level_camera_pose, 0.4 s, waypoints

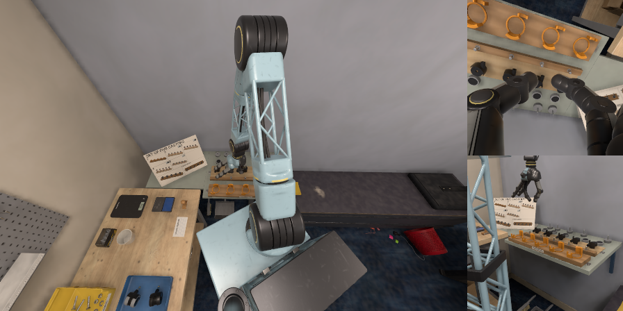R 8 879 548, -7 100 5, -97 -5 -22, 18, tips 0 -22 176, 30 123 159, 0 19 178, -30 123 159. Base. Camera 2048, 0 79 61, 100 0 0
R502720387493600505403495478018t500500500i500500500m500500500r500500500 B500500500

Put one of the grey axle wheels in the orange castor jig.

R502720387494600505403495478018i500503498r500502498 B458504400
